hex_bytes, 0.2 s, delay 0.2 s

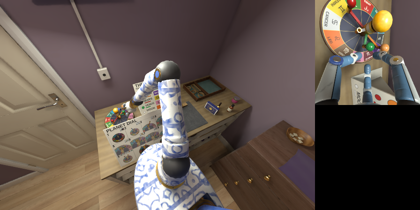R -246 687 528, -48 82 29, 10 -28 95, 31, tips 0 -24 146, 20 11 146, -20 12 146. Base. Camera 809, 0 76 65, 100 0 0

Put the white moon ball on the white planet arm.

5ED89876B8487807E3CB38007EA81984682881F7C3829823800800800
